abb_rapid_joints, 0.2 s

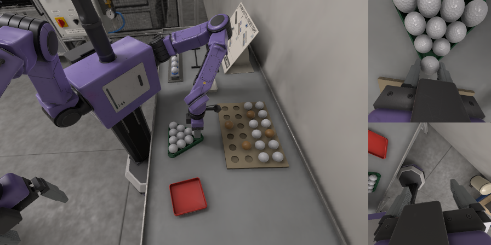R joints 166 -15 -45 96 52 -101 -14, 406 -422 1224, 0 0 -100, 0 -100 0, 94. L joints 116 38 61 119 -53 -84 -39, 410 108 948, 0 0 -100, -69 73 0, 41. Torso joints 753. Base. Camera 704 -244 1623, -44 41 -80, 74 67 -7
T_ROB_R: MoveAbsJ [165.6,-14.9,-44.6,96.2,52.2,-101.4,-13.5], vmax, fine, tool0;
T_ROB_R: g_MoveTo 94.0;
T_ROB_L: MoveAbsJ [116.1,38.1,61.3,119.4,-53.1,-83.6,-38.8], vmax, fine, tool0;
T_ROB_L: g_MoveTo 40.9;
Set_torso [753.1];
Set_base [0.0,0.0,0.0];

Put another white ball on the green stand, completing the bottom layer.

T_ROB_R: MoveAbsJ [165.7,-14.9,-44.7,96.2,52.1,-101.4,-13.5], vmax, fine, tool0;
T_ROB_L: MoveAbsJ [113.1,37.7,60.2,119.1,-57.5,-81.1,-38.7], vmax, fine, tool0;
T_ROB_L: g_MoveTo 31.2;
Set_base [0.3,0.0,0.0];
